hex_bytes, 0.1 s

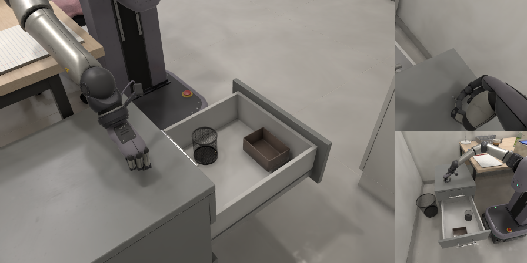R -159 605 535, 0 100 0, 59 0 -80, 0, tips 14 32 90, 16 45 91, 6 37 55, -8 34 49. Camera 1213, -4 69 73, 100 6 0

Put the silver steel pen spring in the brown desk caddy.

7F78047D6800800800FFF800800800800800800800800800800800800
